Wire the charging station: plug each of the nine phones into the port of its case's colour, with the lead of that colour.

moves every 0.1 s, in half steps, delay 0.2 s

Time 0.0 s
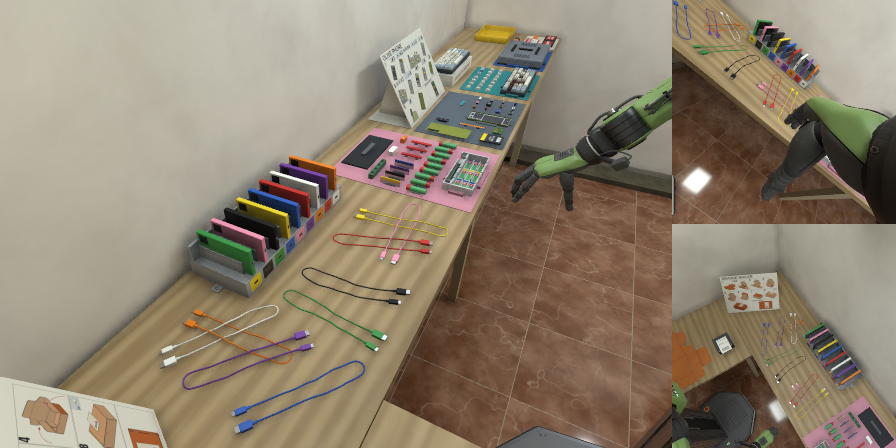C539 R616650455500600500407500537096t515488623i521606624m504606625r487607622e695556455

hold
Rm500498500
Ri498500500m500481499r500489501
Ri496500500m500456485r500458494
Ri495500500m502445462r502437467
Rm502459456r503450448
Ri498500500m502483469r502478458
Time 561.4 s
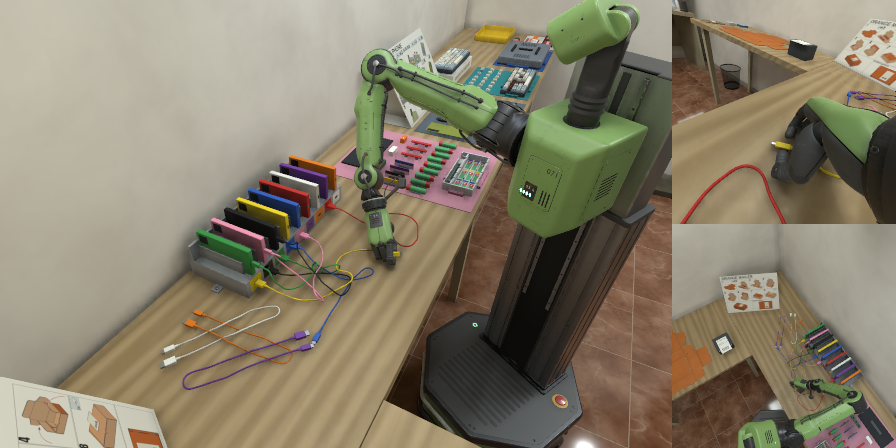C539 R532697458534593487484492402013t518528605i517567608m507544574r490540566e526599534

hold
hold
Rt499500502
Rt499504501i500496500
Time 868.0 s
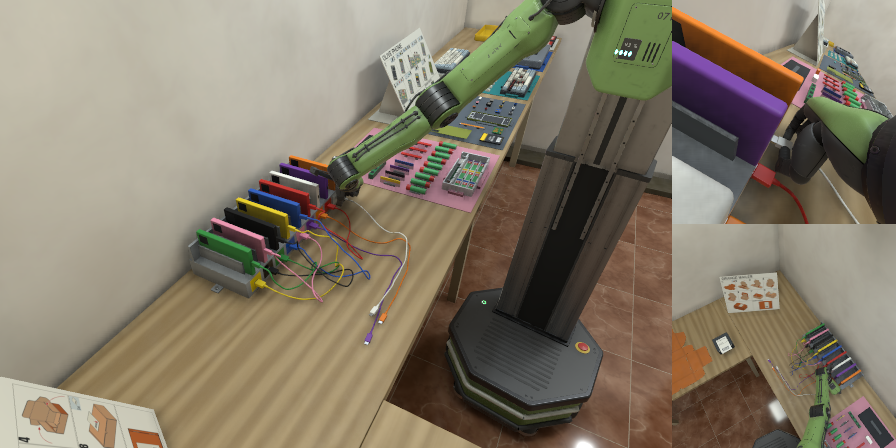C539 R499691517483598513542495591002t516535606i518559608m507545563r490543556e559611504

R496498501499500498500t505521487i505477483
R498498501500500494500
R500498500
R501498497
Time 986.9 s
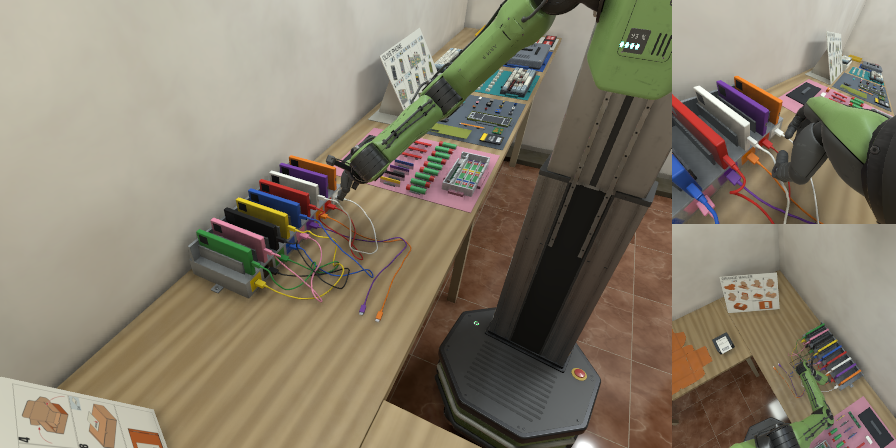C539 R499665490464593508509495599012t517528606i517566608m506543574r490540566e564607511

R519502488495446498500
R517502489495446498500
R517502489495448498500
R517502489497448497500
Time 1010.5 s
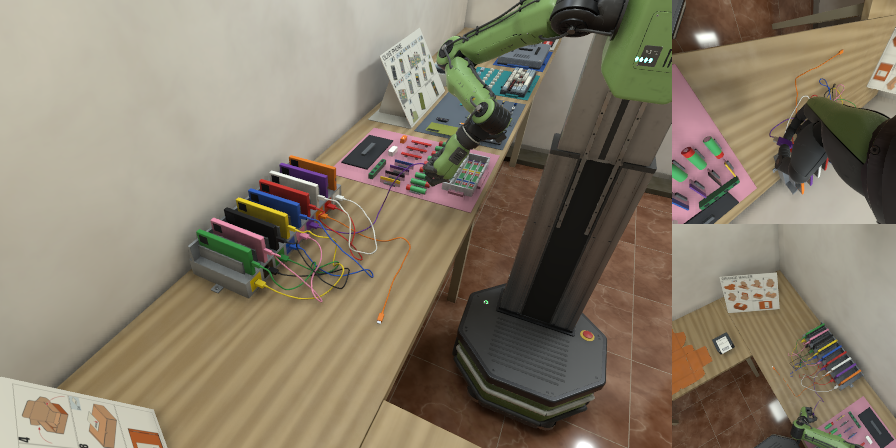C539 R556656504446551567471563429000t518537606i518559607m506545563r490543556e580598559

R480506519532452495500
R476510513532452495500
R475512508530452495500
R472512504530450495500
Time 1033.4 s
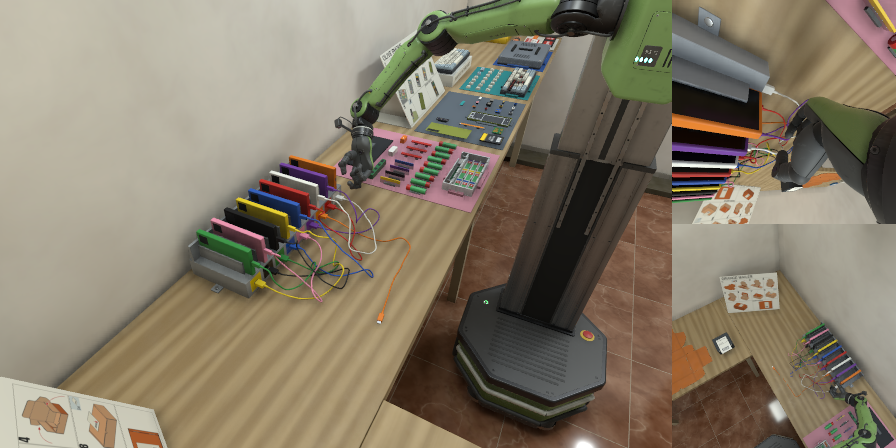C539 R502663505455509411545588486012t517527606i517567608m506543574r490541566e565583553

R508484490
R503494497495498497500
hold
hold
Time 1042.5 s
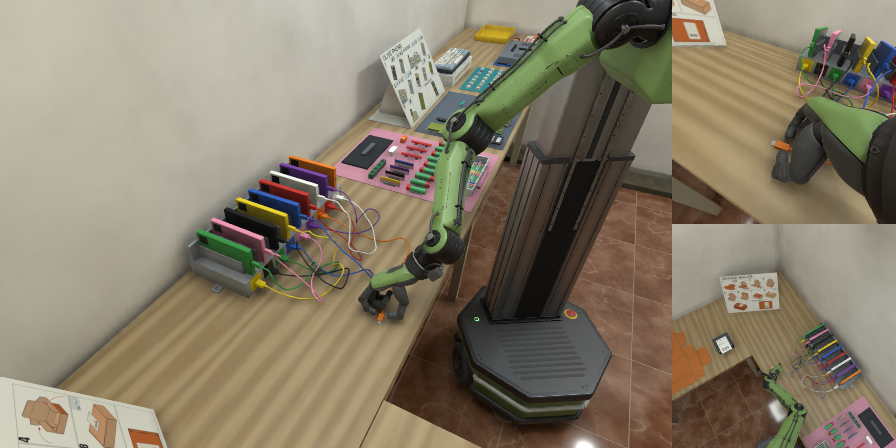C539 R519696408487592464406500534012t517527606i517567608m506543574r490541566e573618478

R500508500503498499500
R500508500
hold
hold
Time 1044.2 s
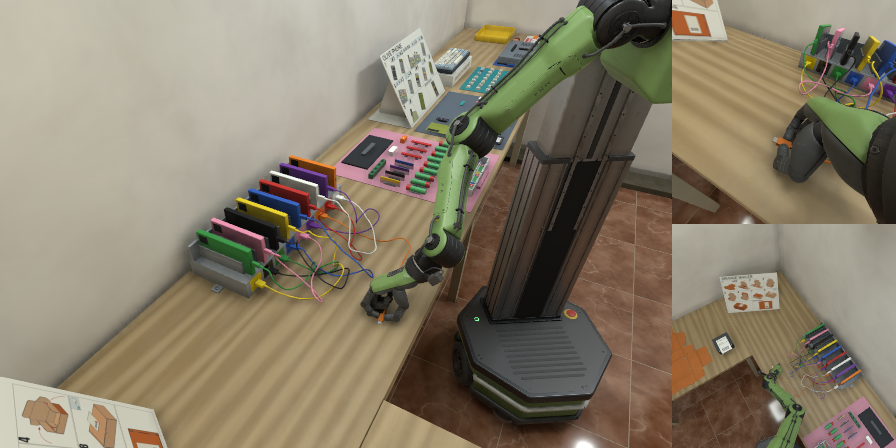C539 R519697408488593465406500533000t520536605i519559606m506543566r490541558e573618477

R499490502496502501500t500518488i503482488m500501498r500501499
R505480506495502503500t500516489i503484489
R515470513497504503500t499512492i502488492m500501498r500501498
R528460524498508506500t499507495i501491495m500501498
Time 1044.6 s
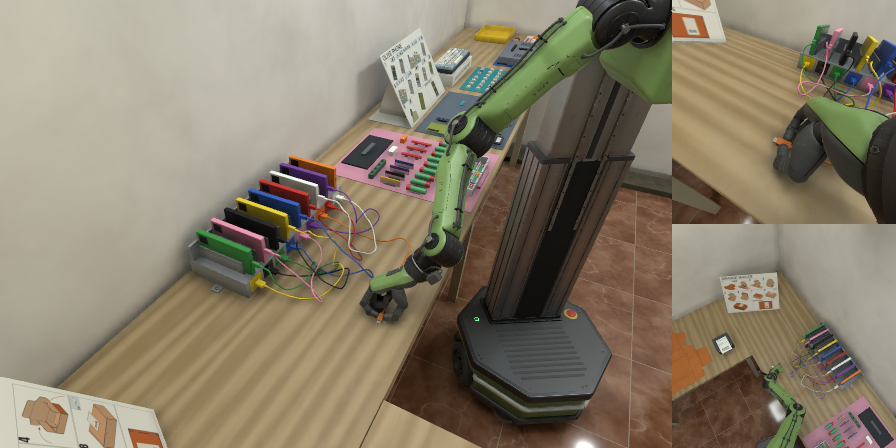C539 R519696408487592464406500534000t520537605i519559607m506544564r490542557e572617479

R540452532500514506500t498504497i500494496r499501499
R553454540501522504500t499506496i501492495m500501500
R560458544501528504500t500509495i501491494
R560468544499532502500t501512494i502489494m500500501
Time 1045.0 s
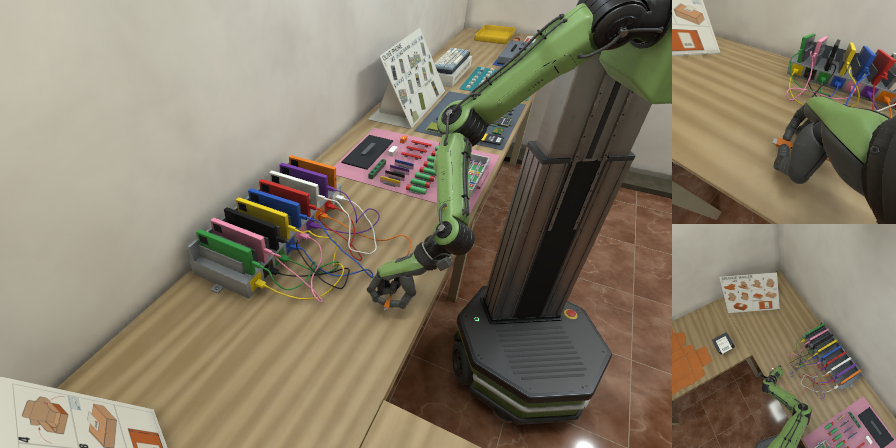C539 R526686414479591465410497543001t518536605i518559606m506545561r489543555e569613487

R556474541497534501500t502514492i503487492
R551482537496532501500t502516491i503485491
R544484533496530501500t502517490i504484489r500500501
R538486527496524501500t502519489i504482489
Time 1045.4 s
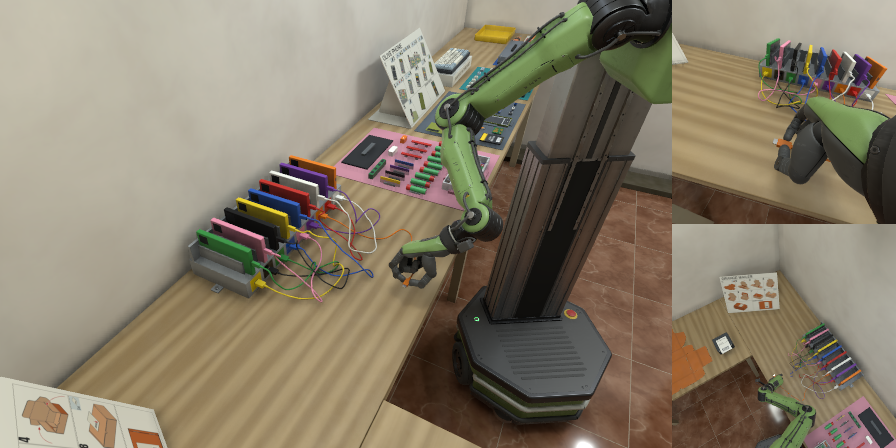C539 R537680423470590469422496563001t518536605i518559607m506545562r489544555e570614491

R529486522497520501500
R515492513t502517490i504483490
Rt501513493i503487492m500500499r500500499
Rt500508496i502491495
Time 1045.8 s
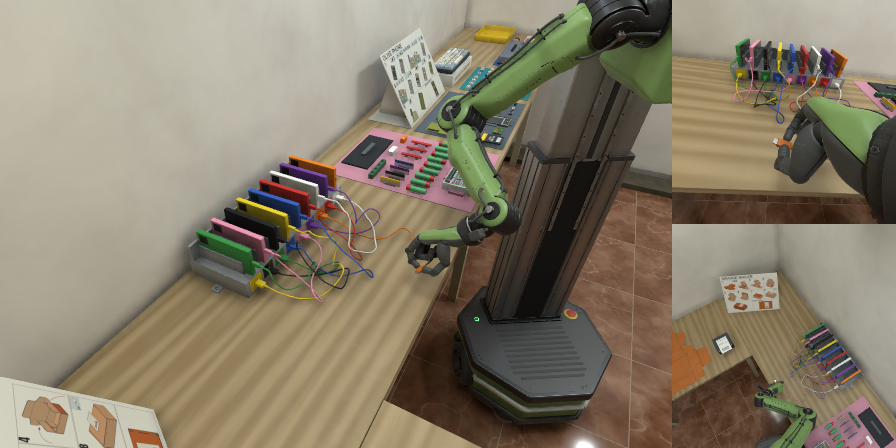C539 R543678428465589471432497573001t518536606i518559607m506545562r489544556e572615492

Rt500507497i502493496
Rt500506497
Ri501493496m500500501
Rr500500501
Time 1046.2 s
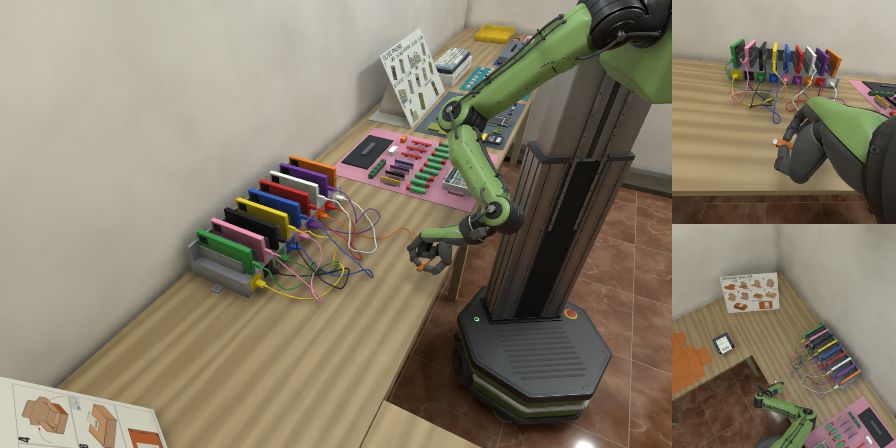C539 R543678428465589471432497573001t518536606i519559607m506545562r489544555e572615492

hold
hold
B500500499
R502500501 B500500490
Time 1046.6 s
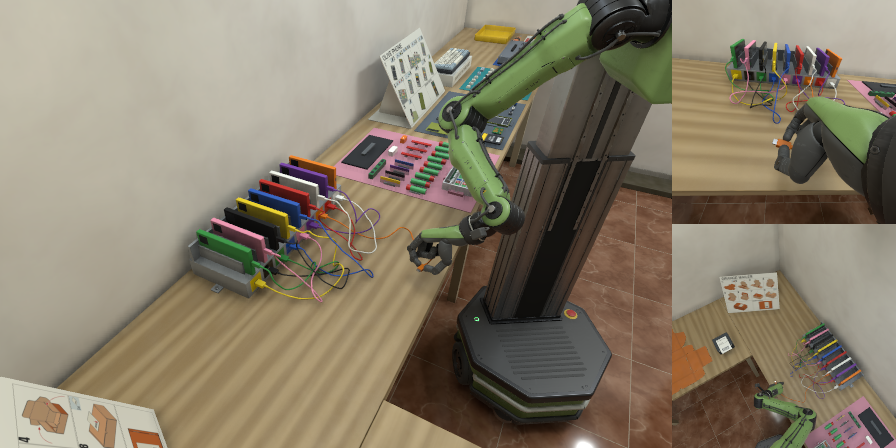C539 R543678428465589471432497573001t518536606i519559607m506545562r489544556e572615492

B500500474
R499500502 B500500456
R499500504 B500500442
R499500504 B500500433
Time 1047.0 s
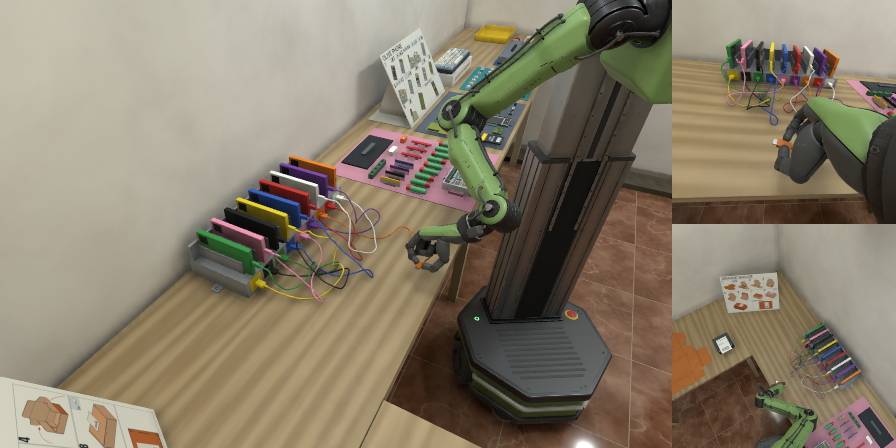C539 R539678436463589474437497577001t518536606i519559607m506545562r489544556e572615499

R500500502500502500500 B500500429
B500500431
B500500437
B500500448
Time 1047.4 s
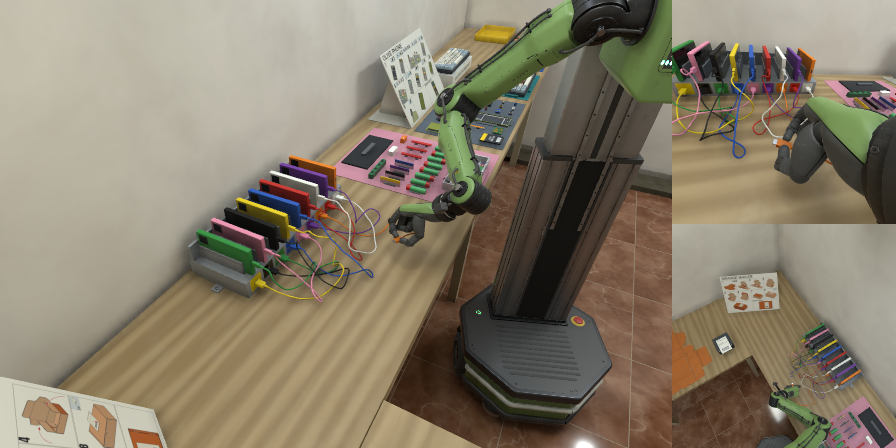C539 R530678464459589482454497589001t518536606i519559607m506545562r489544556e574615518

B500500462
B500500480
R502498498
R502498496500498500500
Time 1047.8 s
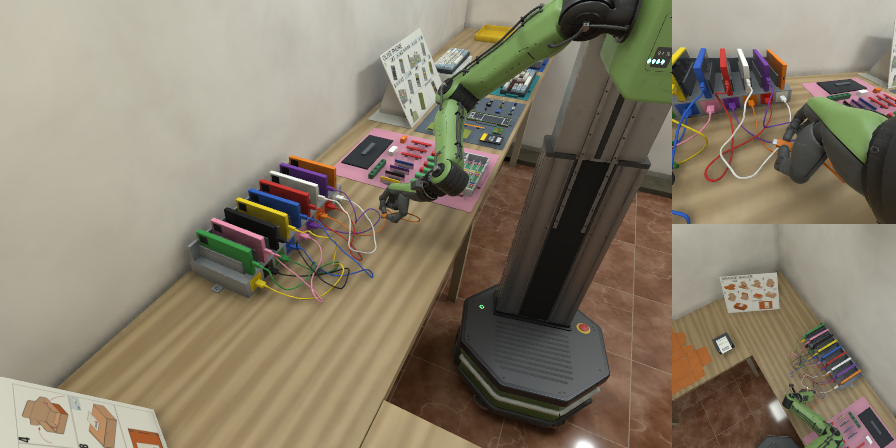C539 R527678480457589486464497593001t518536606i519559607m506545562r489544556e578615530

hold
hold
hold
hold
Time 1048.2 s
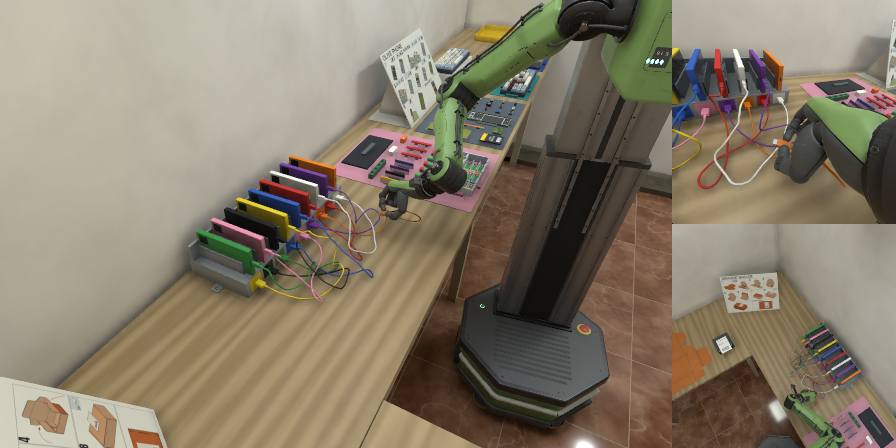C539 R527678480457589486463497593001t518536606i519559607m506545562r489544556e577615530

hold
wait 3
R496504496500490498500
R491508493502480496500
R489512489502472494500
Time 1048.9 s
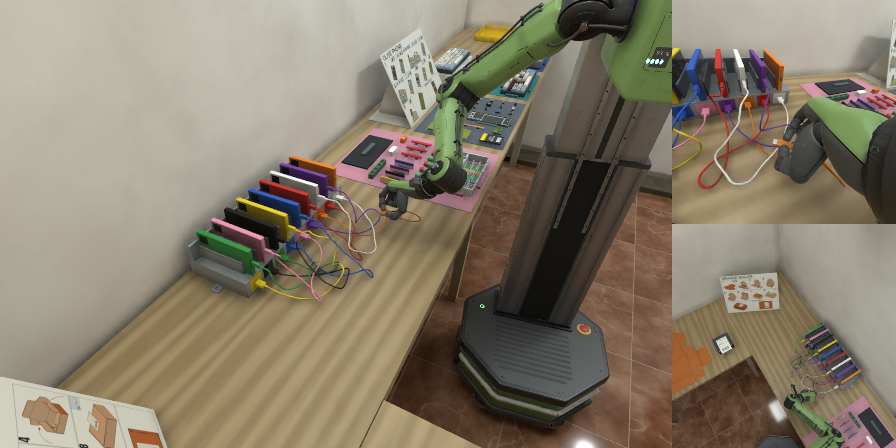C539 R527678480457589486463497593001t518536606i519559607m506545562r489544556e577615530

R487514487502468494500
R487512487504464494500
R489512487504464494500
R493512484504464494500
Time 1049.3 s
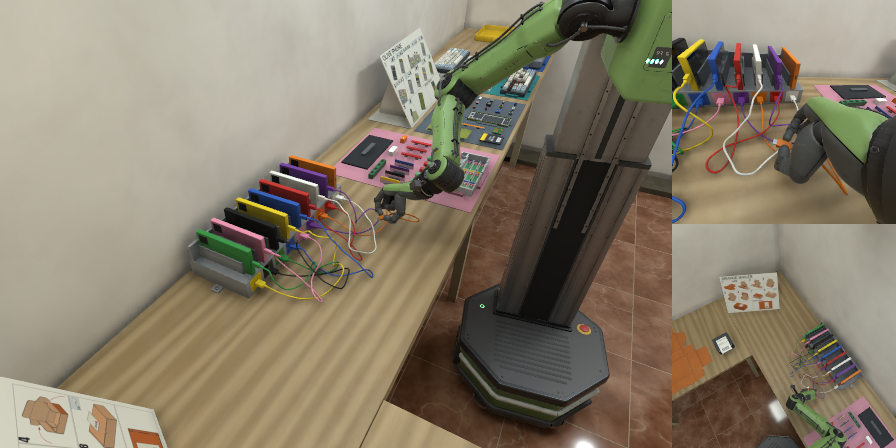C539 R524680477465591479445498583001t518536606i519559607m506545562r489544556e576612533

R495512484504464494500
R495512486504464496500t501506498
R497510486504464496500
R497510486504464496500
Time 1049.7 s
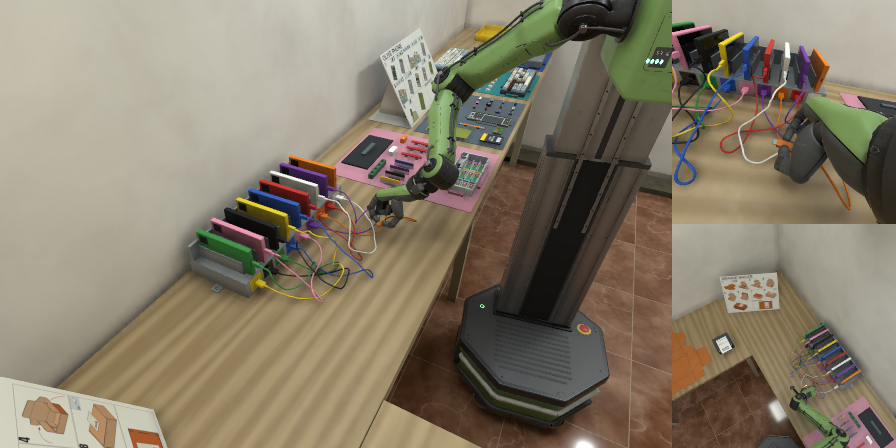C539 R523683474475593474425498566001t518536606i519559607m506545562r489544556e574609535

R497512486504464496500
R499512488504464496500
R499512488502464498500
R497514486500462498500
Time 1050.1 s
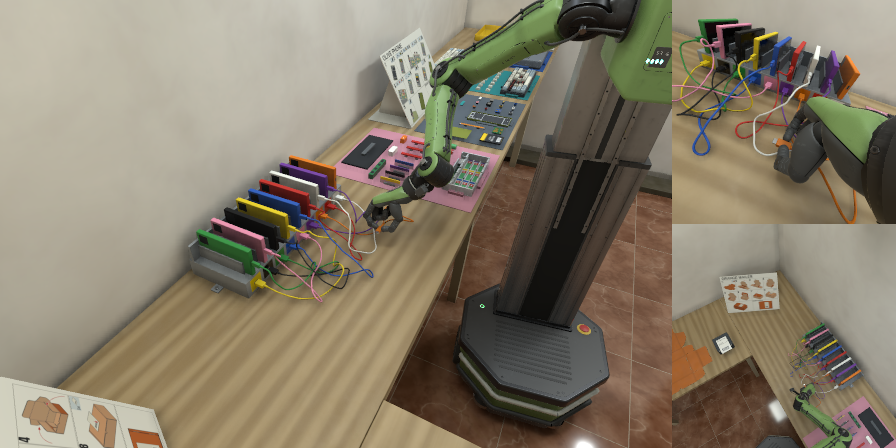C539 R523686471485595471410499545001t519536606i519559607m506545562r489544556e573606537

R495520486500464498500
R493524484498466498500
R491526485496470498500
R489522489494474500500t501507497
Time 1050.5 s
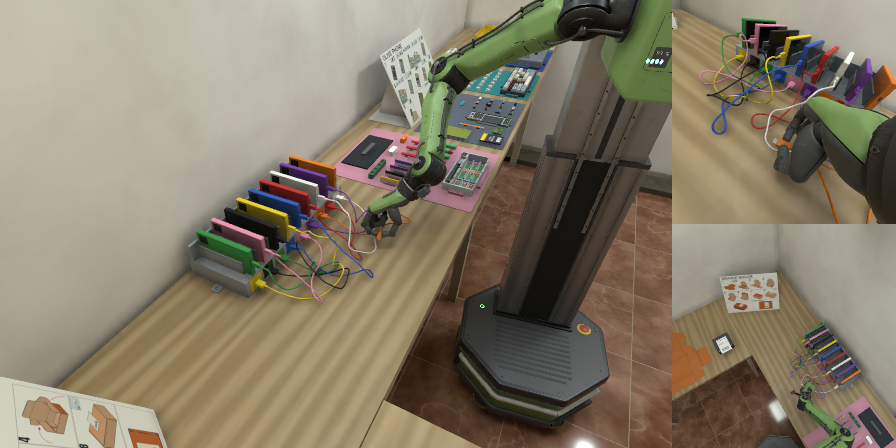C539 R522689469494595469402500520001t519536606i519559607m506545562r489544556e573605538

R491518493494480500500t501506497
R494510494496488500500
hold
hold
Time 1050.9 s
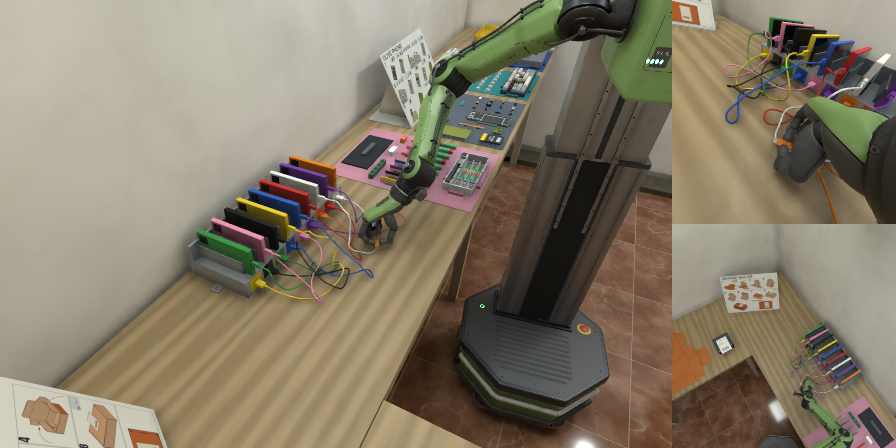C539 R521694466500594465400501503001t519536606i519559607m506545562r489544556e573607537

hold
hold
R500504500
R500508502
R500508504
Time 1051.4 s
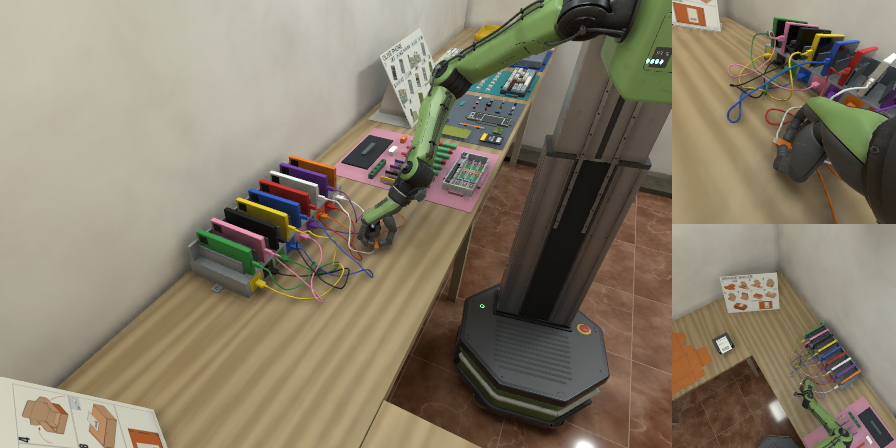C539 R521694466500594465400501502001t519536606i519559607m506545562r489544556e573607537

R498506504502500500500
R498506502
R500504500
hold
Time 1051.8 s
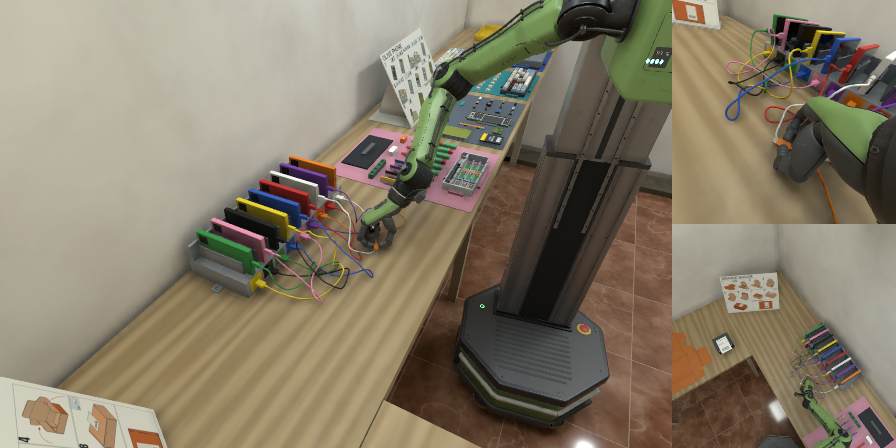C539 R520696467500594466400501502001t519536606i519559607m506545562r489544556e574608536

hold
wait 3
R500502500t500503498i501497498
R500502502t501500500i500499500
R500502502t500499500i500501500
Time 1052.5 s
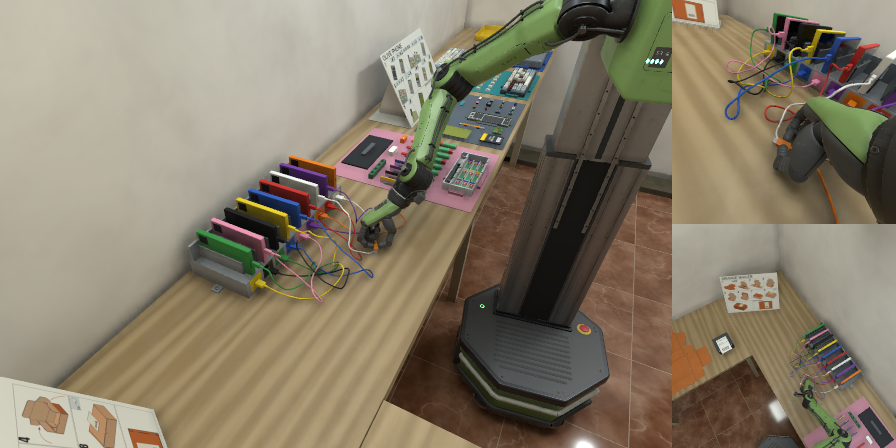C539 R520696467500594466400501502001t519536606i519559607m506545562r489544556e574609536

R500502500
R500504500
R502506500
R500506500
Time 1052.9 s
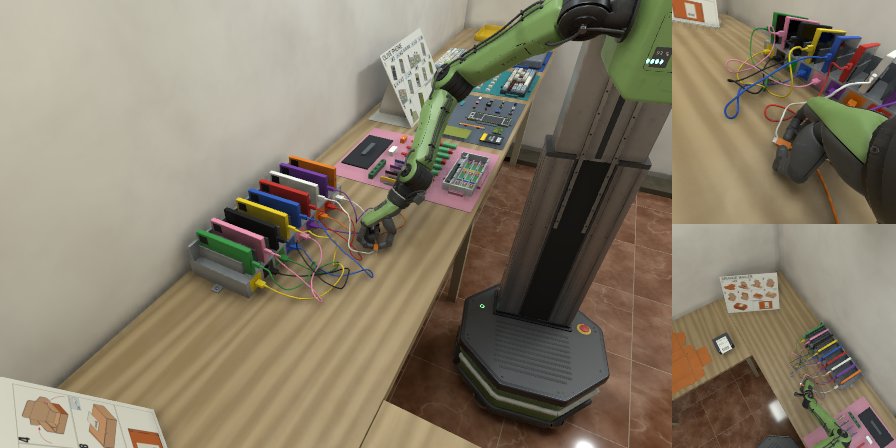C539 R520696467501594466400501502003t520534606i519560607m506545562r489544556e575609536

R500504500
R500504500
hold
hold
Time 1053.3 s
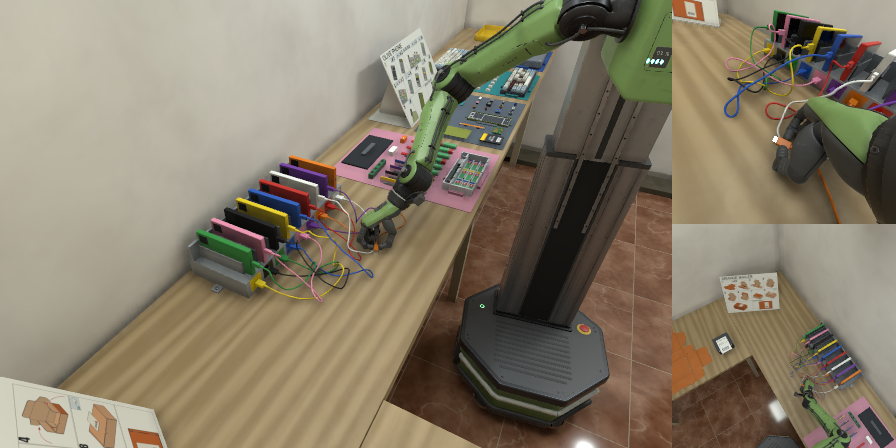C539 R520697467501594466400501502003t520534606i519560607m506545562r489544556e575610535

hold
Ri499500500
hold
Rt499501500
hold
